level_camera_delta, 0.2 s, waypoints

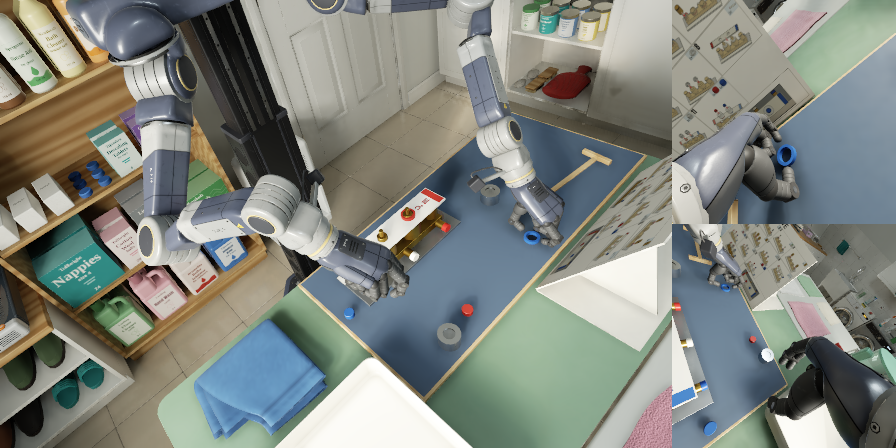R -67 592 408, 0 100 0, 97 0 -24, 52, tips 15 13 124, 24 80 125, 6 80 126, -10 40 66, -21 39 60. L 263 765 599, -1 100 0, -60 0 80, 26, tips 16 -18 106, 16 -75 108, 6 -44 74, -10 -40 66, -22 -39 59. Base. Camera 780, -16 71 68, 98 22 0

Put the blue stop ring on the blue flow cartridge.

R500500500500501500501t500499500i500500500m500500500r500500500l500500500 L499508500500500499499t500499500i500501500m500500499r500500499l500500500 B501500500
